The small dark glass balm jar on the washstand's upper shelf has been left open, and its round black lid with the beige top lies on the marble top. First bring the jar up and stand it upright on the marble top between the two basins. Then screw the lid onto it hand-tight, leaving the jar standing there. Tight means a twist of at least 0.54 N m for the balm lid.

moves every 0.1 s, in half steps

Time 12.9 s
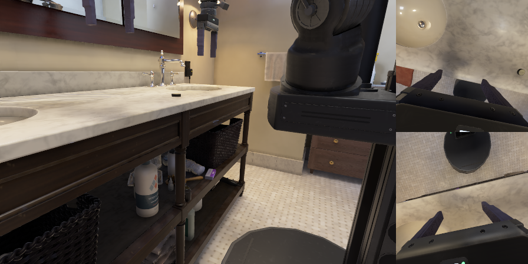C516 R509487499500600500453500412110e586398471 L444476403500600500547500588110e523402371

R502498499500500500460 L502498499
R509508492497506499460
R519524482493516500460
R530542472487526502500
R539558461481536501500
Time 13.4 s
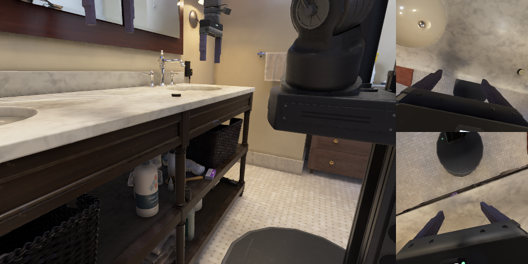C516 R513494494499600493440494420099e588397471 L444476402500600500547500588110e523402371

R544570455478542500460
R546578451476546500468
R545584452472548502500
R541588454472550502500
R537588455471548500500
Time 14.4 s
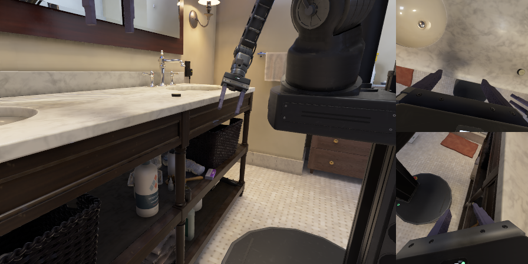C516 R531543471473584452404473507062e581406487 L444476403500600500547500588110e523402371

R510598472467544498500e447590585
R505600475467544498500e455608590
R497600478467544498500e466626589
R489600481467544498500e478638581
R483594483467540498500e483636563
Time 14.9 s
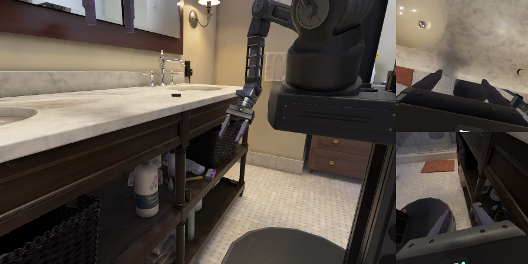C516 R531571465454568443416487552062e570437509 L444476403500600500547500588110e523402371

R481586486472536498500e489628544
R480570489476530497500
R484552494483522497500
R486530497492514498500
R494510499497506499500
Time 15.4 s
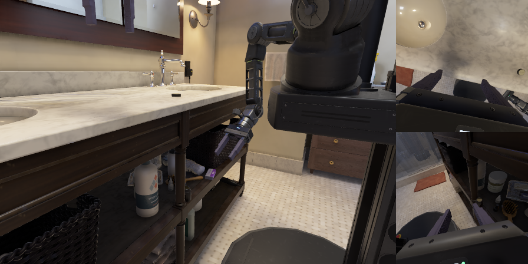C516 R527586463444560443429500570062e568461517 L444476403500600500547500588110e523402371

hold
hold
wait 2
R500500500 L502500499
R500510500e499514498 L502510499e500514500
R502528499e499530498 L502528499e500532500
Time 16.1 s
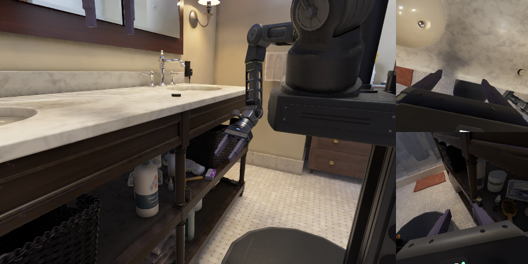C516 R527588463444560443428500570062e568463517 L444479403500600500547500588110e523403371

R501542497e499544498 L502542499e500542500
R501544497e500548500 L502544499e498542501
R502542499e500544500 L503542498e499540503
R503532501e500534500 L503532498e501540502
R500516500 L502516499e500526500
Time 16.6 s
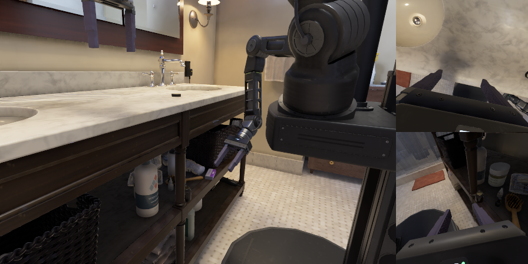C516 R527599463444560443429500570062e568474517 L444489403500600500547500588110e523414371

L502502499
hold
hold
hold
R486514500496500505500
R468530503493502507500
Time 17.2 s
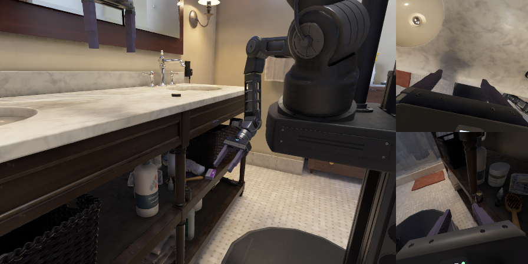C516 R526600463443559442428500570062e568477517 L444489403500600500547500588110e523415371

R453542506490504510500
R444550510489504512500
R440556512489506512500
R440556512489506512500
R439554506489506512500
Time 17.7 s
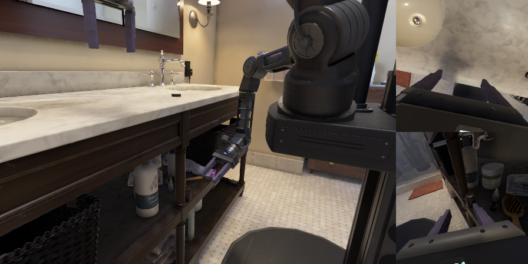C516 R511614465436546439431500572062e566499513 L444489403500600500547500588110e523415371

R440550500489506512500
R452538494492504510500
R466522489497504507500
R483510493
hold
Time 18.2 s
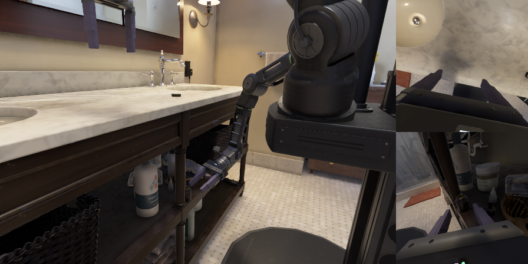C516 R499623464431537438433500574062e565515506 L444489403500600500547500588110e523415371

hold
R500498500
hold
hold
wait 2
R490504490
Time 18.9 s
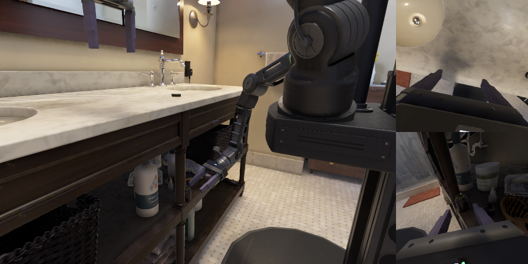C516 R499623464431537438433500575062e565515506 L444489403500600500547500588110e523415371

R479510480
R470514474
R469516473499500498500
R469516473
R471512476
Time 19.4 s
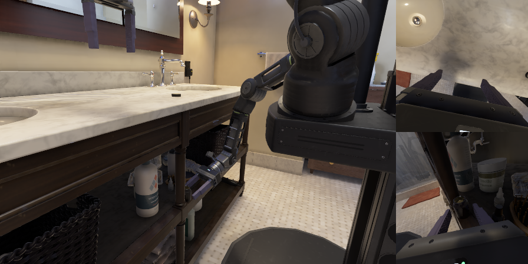C516 R491627457431537438433501574062e562521500 L444489403500600500547500588110e523415371

R480510482
R489506488
R494502495
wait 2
R502498499500500500460
R500498500500500500460
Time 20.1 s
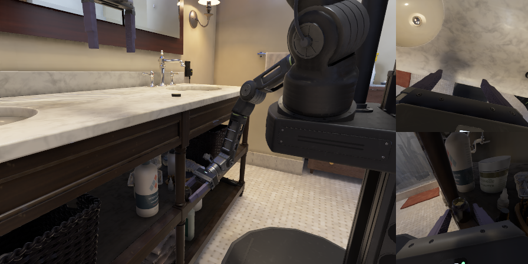C516 R488629455431537438433501575062e561523497 L444489403500600500547500588110e523415371

R500498500500500500460
hold
R502500499501500502460
R502500499501500502460
R502500499500500500490
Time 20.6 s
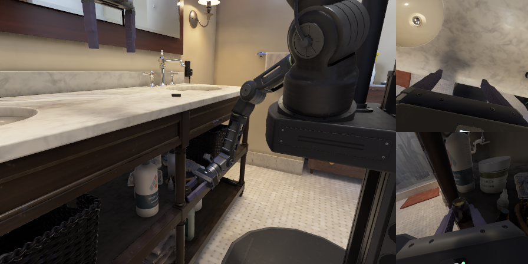C516 R488629455431537438433500575041e561523497 L444489403500600500547500588110e523415371

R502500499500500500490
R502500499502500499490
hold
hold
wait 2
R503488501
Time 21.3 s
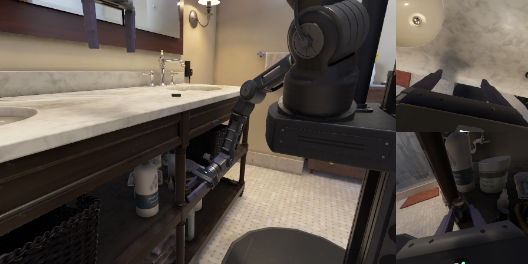C516 R488629455431538438433500575041e561523497 L444489403500600500547500588110e523415371

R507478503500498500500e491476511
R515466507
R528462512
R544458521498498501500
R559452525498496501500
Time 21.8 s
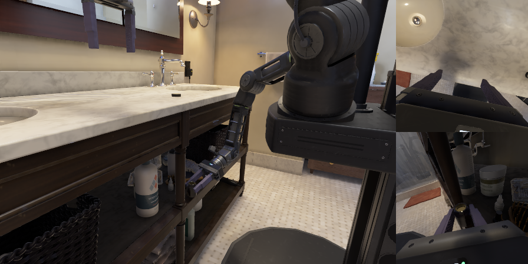C516 R496619458432538437432500574042e562513505 L444489403500600500547500588110e523415371

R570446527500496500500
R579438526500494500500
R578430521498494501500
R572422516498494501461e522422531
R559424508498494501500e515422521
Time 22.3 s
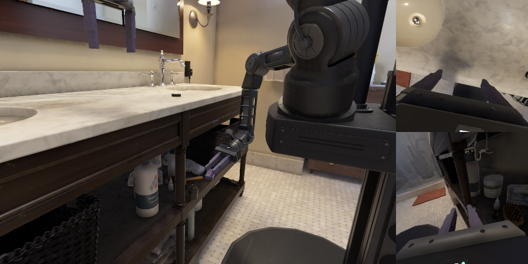C516 R516601465434538435430500571031e569493516 L444489403500600500547500588110e523415371

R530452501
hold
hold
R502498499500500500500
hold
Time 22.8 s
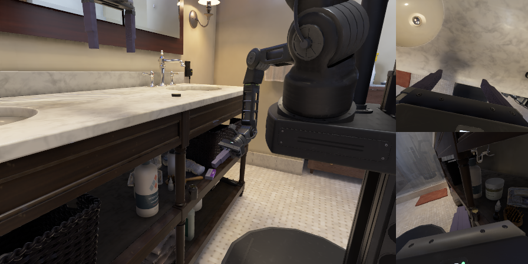C516 R518597465435538434429500571000e570487518 L444489403500600500547500588110e523415371

R497508499500502500540
R487528502500504500540
R479548505500506500540
R475566510500508500540
R474578511500510500540
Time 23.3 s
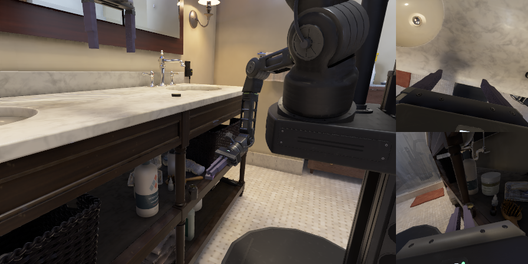C516 R514607466432537437432500573010e570498516 L444489403500600500547500588110e523415371

R472580509501512502540
R472568505503512501540
R473548497502510499534
R481528494
R491510497
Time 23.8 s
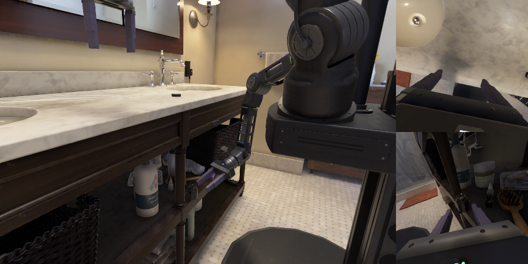C516 R506623466427537443438500579060e570514510 L444489403500600500547500588110e523415371

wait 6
R502498499
hold
R502498499
hold
hold
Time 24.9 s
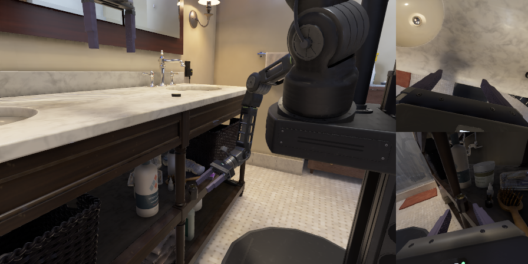C516 R506623466427538443438500579062e570514510 L444489403500600500547500588110e523415371

R492504491
R479510483
R470514477
R467516474
R469516476
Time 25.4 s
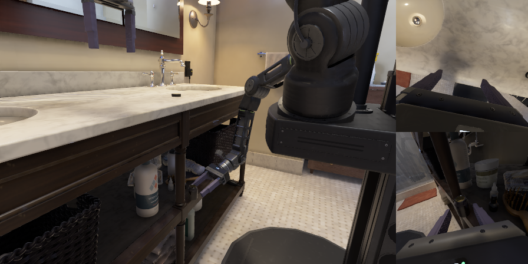C516 R499626461427537443438500579062e568518507 L444489403500600500547500588110e523415371

R474514479
R480510485
R486506487
Re492504491
hold
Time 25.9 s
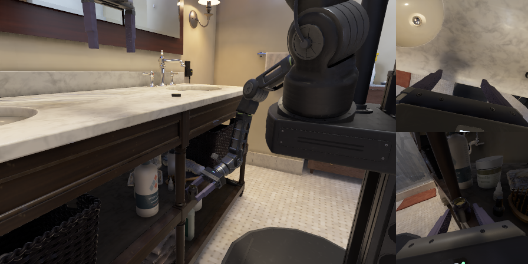C516 R495629458427537443438500579062e565521503 L444489403500600500547500588110e523415371

R500498500
R500498500500502500460
R500498500500502500460
R502500499500500500460
hold
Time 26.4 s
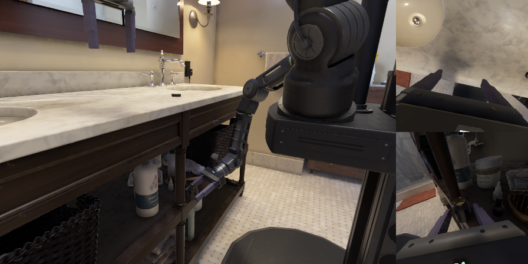C516 R495629458427538443439500579058e565521503 L444489403500600500547500588110e523415371

hold
R500498500500500500460
R500498500500500500460
R500498500501500502490
R502498499501500502490
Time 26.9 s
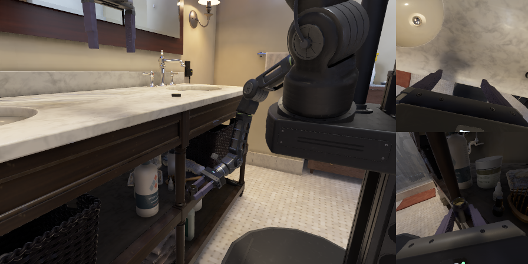C516 R495629458426537443439500579041e565521502 L444489403500600500547500588110e523415371

R502498499500500500490
hold
hold
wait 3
R503488501
R506474501
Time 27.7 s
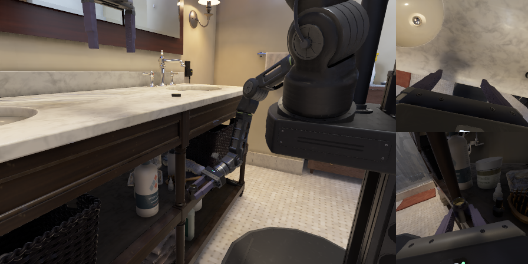C516 R496627458427538444439500579040e565520503 L444489403500600500547500588110e523415371

R511464505500498500500
R517458510500496500500
R529446514498496501500
R540434519498496501500
R548422520498494501500
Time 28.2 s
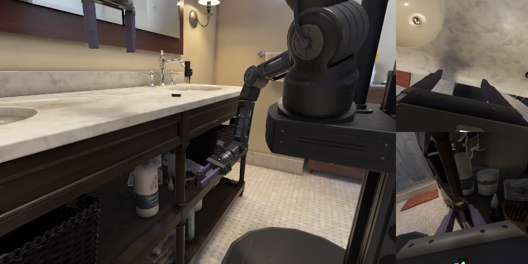C516 R503613462428538442437500578040e567507512 L444489403500600500547500588110e523415371

R551414518498492501500e510414532
R549408515500492500500e511406526
R544404511500494500500e514406520
R539402507498494501500
R534400503498492501500
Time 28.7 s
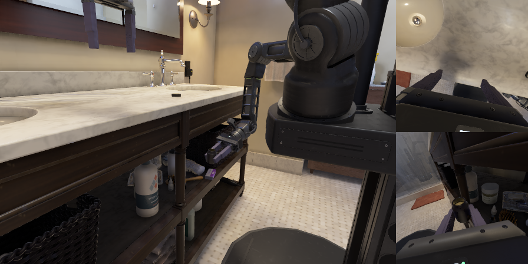C516 R515587466432538438433500574040e572481519 L444489403500600500547500588110e523416371

R530398501498492501500
R526398499498494501500
R522396497498494501500
R521396495498492501500
R518396495498492501500
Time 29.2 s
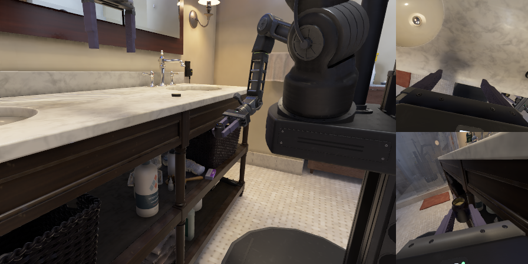C516 R522559465435538434429500570040e579453515 L444489403500600500547500588110e523416371

R517400496498492501500
R514418495498492501500
R509440496500494500500
R503468498
hold
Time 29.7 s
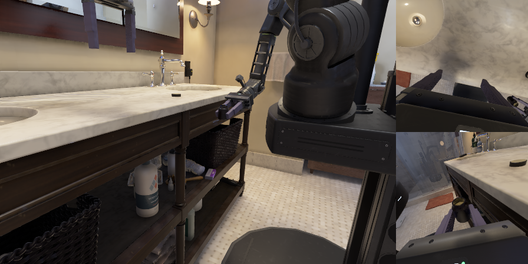C516 R524543465438538431425500567040e586435507 L444489403500600500547500588110e523416371

R500498500499500503500
hold
hold
hold
R502490499e492490498 L502488499e498490501
R502474499e492476498 L502474499e498474501
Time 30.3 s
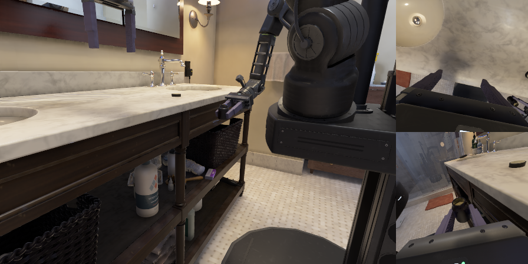C516 R524542465438537431426500567040e586435507 L444489403500600500547500588110e523415371

R502466499e496466501 L502466499e498466501
R502472499e498472501 L503470498e498470501
R502484499e498486501 L502484499e498484501
hold
hold
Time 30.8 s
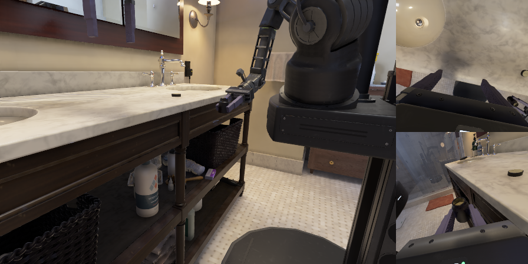C516 R524537465438537431425500567040e585429507 L444483403500600500547500588110e523409371

hold
hold
R500476500500502500500 L510504518500492500500
R495454503500504500500 L521510541500482500460
R483434514500508500500 L530516564500474500460
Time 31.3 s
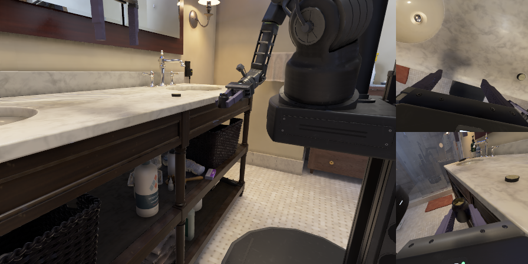C516 R523530466437538432427500568040e588425505 L447485409500600500539500592108e524409373

R469426526500510500500 L535522578500466500460
R454434539500512500500 L537524586500464500460
R441448545498512501500 L539524588500464500463
R432468552498514501500 L537524586501464502500
R429486556500514500500 L537524586501464502500
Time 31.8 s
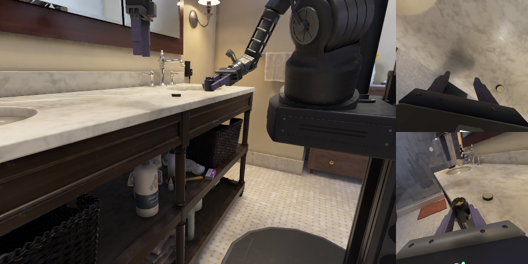C516 R508517478430538440435501576040e592417498 L457492433500600500506501600063e526410385

R438504550501514502500 L539524585502464499500
R450516540501514502500 L539524585502464499500e514520559
R469524526500514500500 L537522586501464502500
R486526515500510500500 L537522586501464502500
R496516505 L538526583502464499500
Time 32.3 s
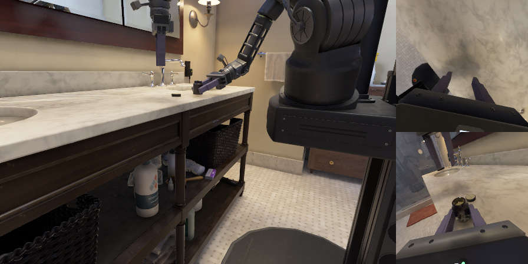C516 R498522486424537447443501582040e586422501 L467499457500600499471501596058e530416400

L537530581502464499500
R501500497500502500500 L537534582501464502500
L535536578501464502500
L531540569500468500500
L525544558502472499500
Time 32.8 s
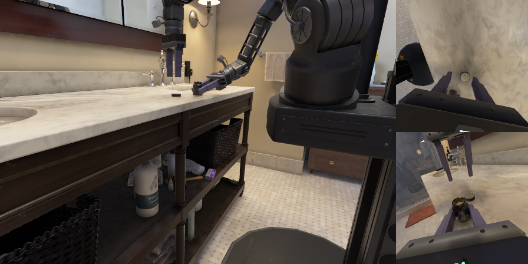C516 R498522486423537448444501583040e586423502 L476509478500600499442501582058e532427415

L516544537503476501500
L511536519503482501500
L506520505
L502506499501498502500
hold
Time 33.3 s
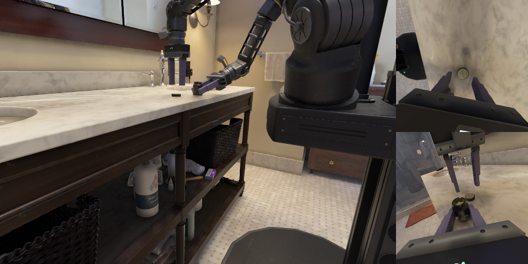C516 R498522486423537448444501583040e586423502 L478516483500600500433500575058e532432420

hold
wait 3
R501496497
L502496496
hold
R501498497
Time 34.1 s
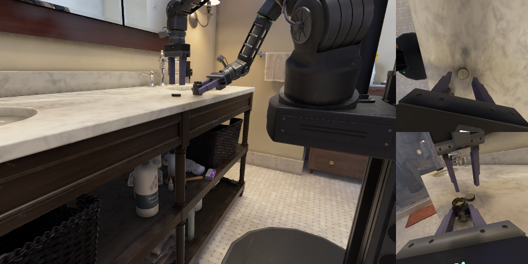C516 R498522486423537448444501583040e586423502 L478515483499600500434500575058e533431419

hold
hold
R501502497 L499512498
R501506497 L499524498
R501506497 L499532498
L499532498502500499500
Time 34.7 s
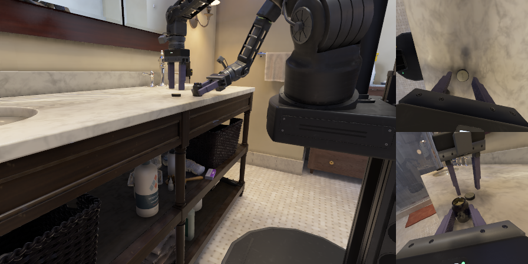C516 R498524486423537448444501583040e585423502 L478521483500600500434500575058e532433420

L499530498
R501498497502500499512 L501524497
L501518497500500500500
L499510498
L499504498
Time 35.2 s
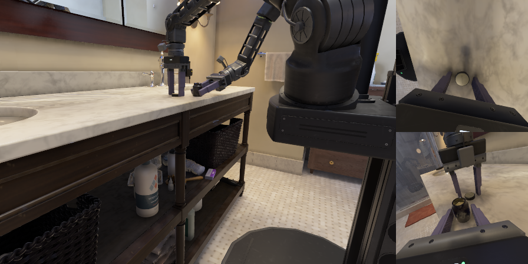C516 R498524486423538448444501583052e586423502 L477527483500600500433500575058e531435421

hold
L501500497500500500460
L501498497500500500460
L501498497500500500460
L501498497500500500460
L501500497500500500460
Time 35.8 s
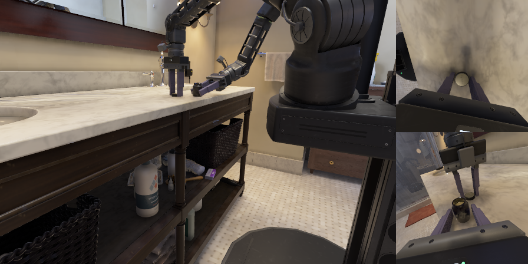C516 R498524486423538448444501583052e586423502 L477527483500600500433500575039e531436421

L502500496500500500461
hold
hold
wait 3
L501484497500498500500
L501466497502494499500
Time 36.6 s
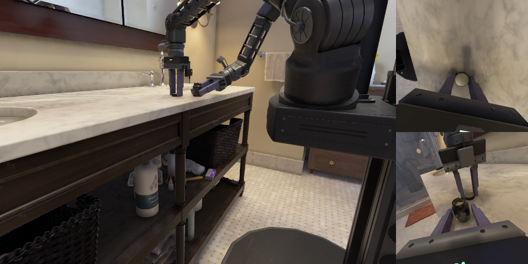C516 R498524486423538448444501583052e586423502 L477526483500600500433501574038e531435421

L502448499502484496500
R501498497501500502460 L504438499501472494500
R502498499501500502460 L514438500501468494500
R502500499500500500460 L529444504503468493500
L545458505503468493500
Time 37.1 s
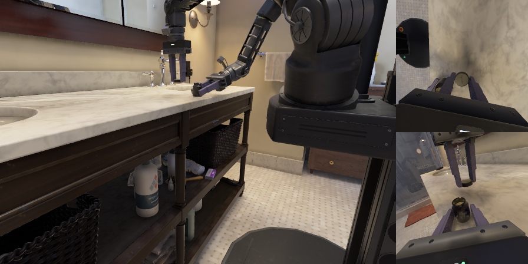C516 R498524486423538448444500583044e586423502 L481511484505600502417503556038e532431418

R501498497500500500460 L556474507503468493500
R501498497500500500490 L565488509503468493500e540478499
R501498497500500500490 L565496509500468493500
R501498497500500500490 L551504506501472494500
L537512504502480496500
